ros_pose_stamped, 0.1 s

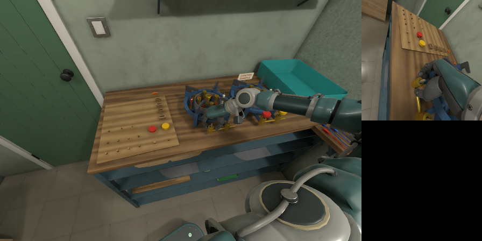R 421 -369 70, -1 -1 -100, 76 65 -1, 35, tips 15 22 125, 24 72 125, 6 72 125, -10 40 66, -22 39 60. Base. Head -28 48. Camera 121 -43 583, 59 -31 -75, -47 -88 0
pose: {position: {x: 0.4211, y: -0.3691, z: 0.0705}, orientation: {x: -0.421, y: -0.907, z: 0.005, w: 0.003}}
gripper: {position: 0.0350}
thumb: {thumb_x: 0.0146, thumb_y: 0.0216, thumb_z: 0.1248}
index: {index_x: 0.0238, index_y: 0.0715, index_z: 0.1254}
middle: {middle_x: 0.0064, middle_y: 0.0716, middle_z: 0.1254}
ring: {ring_x: -0.0099, ring_y: 0.0404, ring_z: 0.0659}
little: {little_x: -0.0216, little_y: 0.0393, little_z: 0.0596}
base: {forward: 0.0000, left: 0.0000, turn_left: 0.000}
head: {pan: -0.488, tilt: 0.838}

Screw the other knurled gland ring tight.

pose: {position: {x: 0.4220, y: -0.3679, z: 0.0708}, orientation: {x: -0.236, y: -0.972, z: 0.001, w: 0.002}}
thumb: {thumb_x: 0.0147, thumb_y: 0.0217, thumb_z: 0.1248}
index: {index_x: 0.0238, index_y: 0.0716, index_z: 0.1254}
middle: {middle_x: 0.0064, middle_y: 0.0712, middle_z: 0.1254}
little: {little_x: -0.0215, little_y: 0.0387, little_z: 0.0598}
base: {forward: 0.0001, left: 0.0000, turn_left: 0.000}
